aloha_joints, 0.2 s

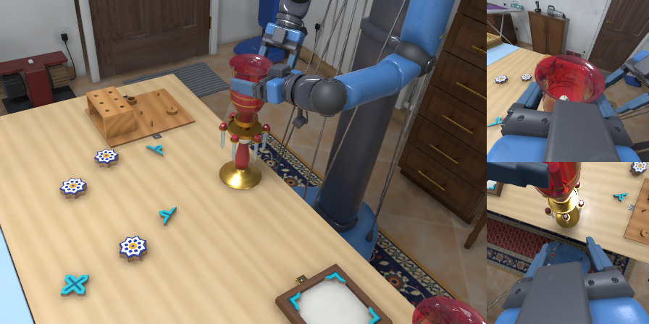R joints -52 -29 136 -12 -80 22, 286 -26 254, 44 24 -86, 48 -88 0, 70. L joints 8 -11 108 76 -88 -82, 409 43 308, 20 -95 -24, -98 -21 0, 84. Torso joints 815. Base. Camera 974 797 843, -46 -61 -64, -83 55 7
[0.135, -0.194, 1.889, 1.318, -1.529, -1.437, 0.89, -0.903, -0.500, 2.375, -0.202, -1.388, 0.388, 0.74, 0.815, 0.000, 0.000, 0.000]

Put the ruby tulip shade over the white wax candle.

[0.135, -0.194, 1.872, 1.319, -1.525, -1.453, 0.83, -0.904, -0.500, 2.375, -0.202, -1.388, 0.389, 0.74, 0.815, 0.000, 0.000, 0.000]
